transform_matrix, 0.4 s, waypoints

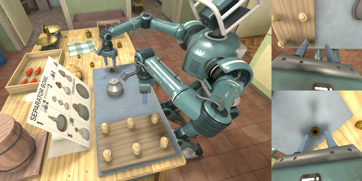R 583 -232 67, 1 1 -100, 88 -47 0, 51. L 408 193 161, 0 2 -100, -11 -99 -2, 57. Base. Camera 486 682 676, -6 -72 -69, -99 11 -3
right matrix: 0.473 0.881 0.008 0.583 0.881 -0.473 0.011 -0.232 0.014 0.002 -1.000 0.067; gripper: 0.051
left matrix: 0.994 -0.107 0.002 0.408 -0.107 -0.994 0.016 0.193 0.000 -0.016 -1.000 0.161; gripper: 0.057
base: 0.000 0.000 0.000

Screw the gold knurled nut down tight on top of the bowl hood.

right matrix: 0.472 0.881 0.009 0.580 0.881 -0.472 0.002 -0.228 0.006 0.007 -1.000 0.045
left matrix: 0.994 -0.107 0.002 0.408 -0.107 -0.994 0.016 0.192 0.000 -0.016 -1.000 0.162
